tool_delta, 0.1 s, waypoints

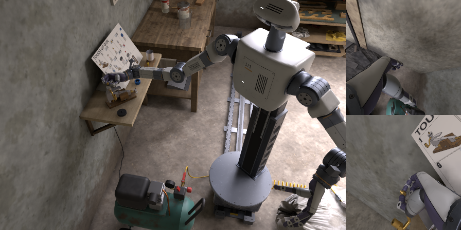R -424 1052 1202, -30 0 -95, -95 -13 30, 3, tips 19 33 107, 19 58 107, 6 45 63, -10 43 56, -22 42 51. L 328 863 373, -88 47 10, -15 -46 87, 96, tips 15 12 123, 21 -106 124, 4 -106 125, -13 -107 122, -28 -104 102. Base. Camera 1215, -3 74 67, 100 3 0

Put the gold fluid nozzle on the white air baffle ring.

R499499500500500500504t500496500i500503500m500500500r500500500l501499501 L500500499501500500500 B500500500
